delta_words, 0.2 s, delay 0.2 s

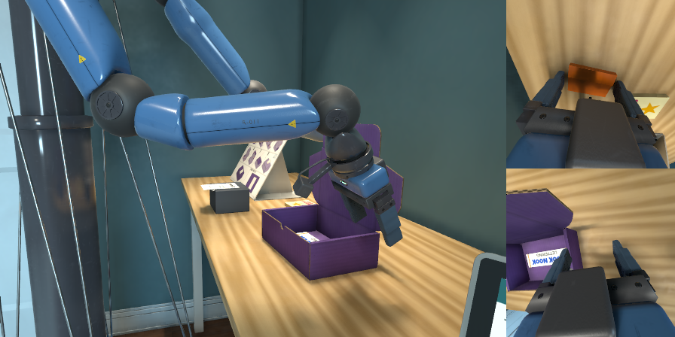R 209 190 569, 41 87 28, 35 14 -93, 80. L 286 295 1085, 1 100 0, -98 1 -18, 94. Base. Camera 309, 0 16 99, 100 0 0

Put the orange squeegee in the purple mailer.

R right 0 L right 2 down 1 near 2 ccw 2 close 15 B500500500
